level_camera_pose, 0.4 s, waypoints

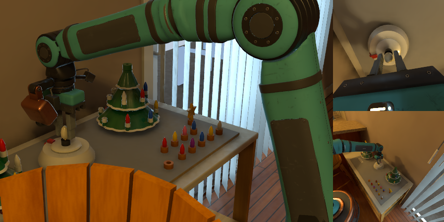R -254 522 1048, 0 100 0, 85 0 -53, 30. Camera 613, 1 40 92, 100 -2 0
R437631512500600500585500447030

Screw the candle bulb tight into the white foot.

R437630512500600500590500543030
